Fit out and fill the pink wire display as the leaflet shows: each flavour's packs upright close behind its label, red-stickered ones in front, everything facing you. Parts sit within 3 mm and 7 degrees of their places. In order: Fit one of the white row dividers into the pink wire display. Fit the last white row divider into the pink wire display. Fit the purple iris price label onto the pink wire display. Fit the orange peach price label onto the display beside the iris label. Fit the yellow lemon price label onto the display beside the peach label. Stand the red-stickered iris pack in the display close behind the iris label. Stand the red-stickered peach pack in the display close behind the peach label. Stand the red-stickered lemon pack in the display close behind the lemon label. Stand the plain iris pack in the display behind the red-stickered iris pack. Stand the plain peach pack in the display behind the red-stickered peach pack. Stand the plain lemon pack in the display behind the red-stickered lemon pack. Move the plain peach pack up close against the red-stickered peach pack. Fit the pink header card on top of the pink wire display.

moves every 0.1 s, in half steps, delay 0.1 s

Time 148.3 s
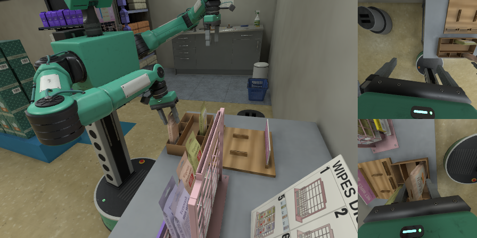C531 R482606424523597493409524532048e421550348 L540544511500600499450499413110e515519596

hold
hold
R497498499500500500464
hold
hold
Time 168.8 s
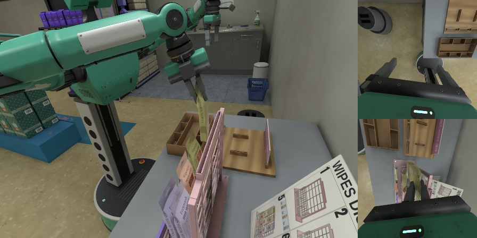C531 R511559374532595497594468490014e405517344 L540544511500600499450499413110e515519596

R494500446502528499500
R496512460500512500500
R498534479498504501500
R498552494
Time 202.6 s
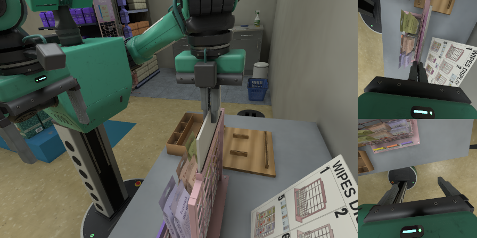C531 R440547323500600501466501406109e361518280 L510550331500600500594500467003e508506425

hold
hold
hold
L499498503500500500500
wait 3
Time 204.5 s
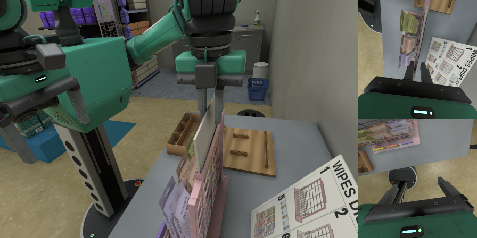C531 R440547323500600501466501406109e361518280 L510550331500600500594500467018e508506425

L494456507
L480460519
L461470532502498499523
L437474546
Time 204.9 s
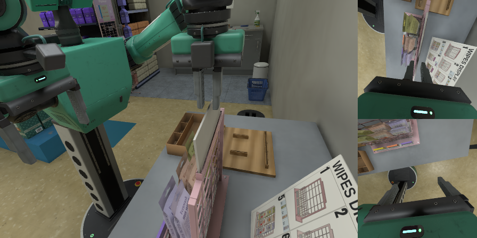C531 R440547323500600501466501406109e361518280 L508542333500600499594500467018e506502426

L419474554500500500540
L408478555500500500540
L406480549500500500540
L410484543500500500532
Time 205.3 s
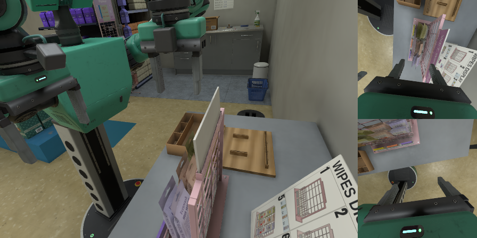C531 R440547323500600501466501406109e361518280 L493537343500600500594500467078e508495434

L421486538e491474515
L444490531
L466492521
L485496511
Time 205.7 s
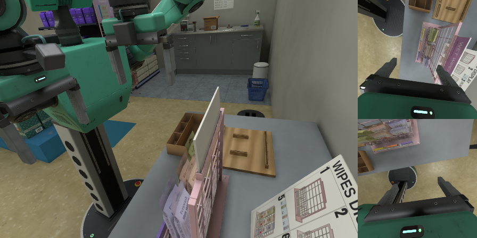C531 R440547323500600501466501406109e361518280 L477534350501600500594499467110e507490438

L495498504
hold
hold
hold
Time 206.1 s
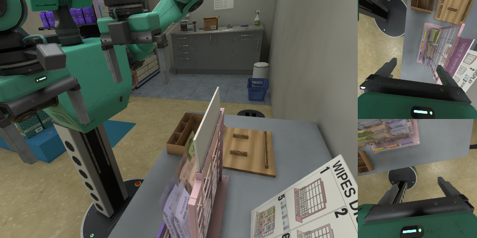C531 R440547323500600501466501406109e361518280 L475534351500600500594500467110e507489438

hold
hold
hold
hold
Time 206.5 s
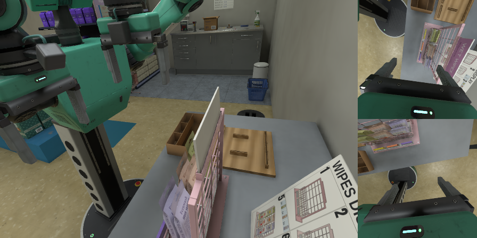C531 R440547323500600501466501406109e361518280 L475534351500600500594500467110e507489438

hold
hold
hold
hold
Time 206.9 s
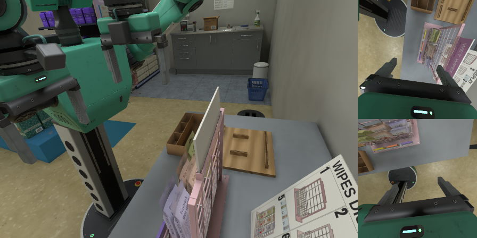C531 R440547323500600501466501406109e361518280 L475534351500600500594500467110e507489438

done
